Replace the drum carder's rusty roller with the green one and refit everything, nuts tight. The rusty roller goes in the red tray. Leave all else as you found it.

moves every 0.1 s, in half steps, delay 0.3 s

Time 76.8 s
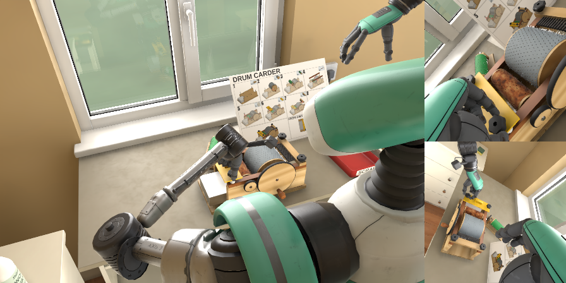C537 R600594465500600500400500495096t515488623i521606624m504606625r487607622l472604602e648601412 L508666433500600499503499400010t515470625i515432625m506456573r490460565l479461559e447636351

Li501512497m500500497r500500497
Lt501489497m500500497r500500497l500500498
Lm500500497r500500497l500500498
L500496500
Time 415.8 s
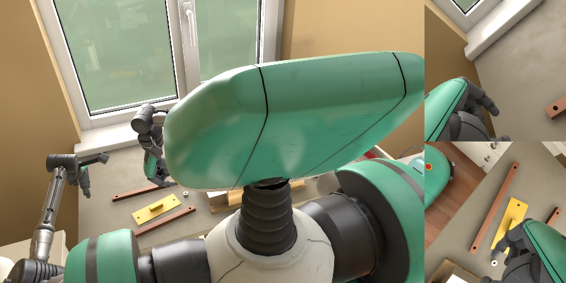C537 R462663425562574525429567477016t515525624i515569625m506544574r490540566l479539560e530608400 L390684442500600500530500405017t515476625i515430625m506457574r490460566l478461560e406645335

hold
hold
hold
hold
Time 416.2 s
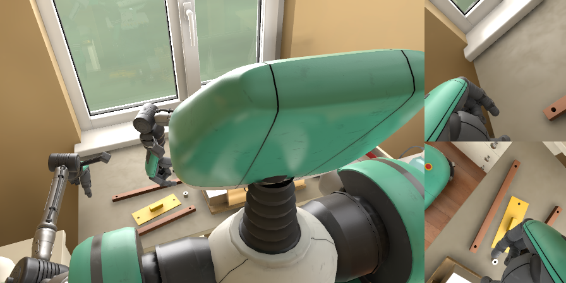C537 R463663425562574525429567477016t515525624i515569625m506544574r490540566l479539560e530608400 L390684443500600500530500405017t515476625i515430625m506457574r490460566l478461560e406645336

hold
E502499
E519490
E547475
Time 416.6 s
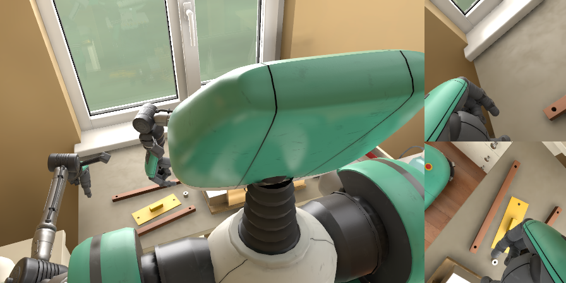C537 R463663425562574525429567477016t515525624i515569625m506544574r490540566l479539560e530608400 L391684443500600500530500405017t515476625i515430625m506457574r490460566l478461560e406645336

E577459
E593451
E587454
E560468
